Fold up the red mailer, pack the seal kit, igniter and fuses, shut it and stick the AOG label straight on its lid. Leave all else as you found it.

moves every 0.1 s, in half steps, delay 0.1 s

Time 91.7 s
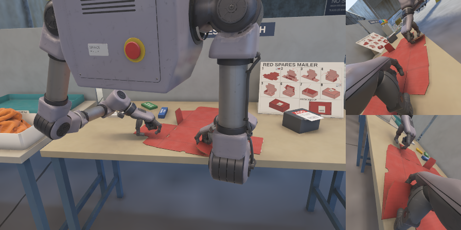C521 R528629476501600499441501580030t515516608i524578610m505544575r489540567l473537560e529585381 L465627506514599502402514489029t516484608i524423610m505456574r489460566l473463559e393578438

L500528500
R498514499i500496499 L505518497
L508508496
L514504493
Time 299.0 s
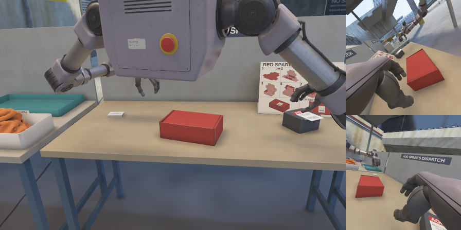C521 R621585483441578523464450579045t515517624i523576625m505577625r487577622l466577609e611558394 L467583543524597496404524517052t515486625i524419625m505420626r486419622l465419609e388551489

B557465488
B553468489
B548470490
B541475492
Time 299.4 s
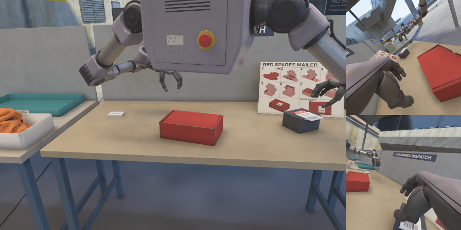C521 R650584495442578525467450580045t515517624i523576625m505577625r487577622l466577609e638558408 L498583561524597495405524521052t515486625i524419625m505420626r486419622l465419609e419551512

B533480493
B523486495
B513492497
hold
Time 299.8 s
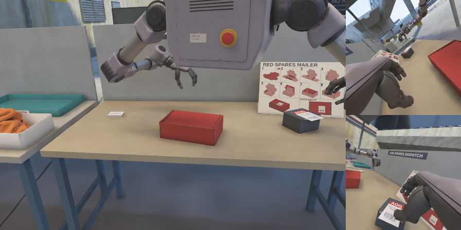C521 R664584500443578526469450580045t515517624i523576625m505577625r487577622l466577609e649558413 L514583569524597494406524522052t515486625i524419625m505420626r486419622l465419609e431551520

hold
hold
hold
hold
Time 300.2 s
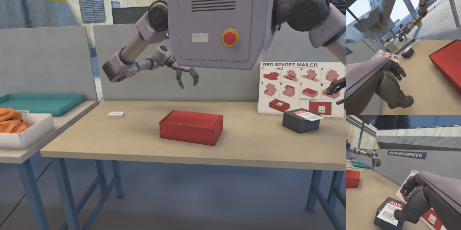C521 R664585500443578526469450581045t515517624i523576625m505577625r487577622l466577609e649558413 L513583569524597494406524522052t515486625i524419625m505420626r486419622l465419609e431551520

hold
hold
R497538497513500506500 L534488521500494506500t500497500i500503501m500503500r500503500l501504500
R495576496528500511500 L569476543499486510500t500495500i499506501m500505500r501506500l501506500
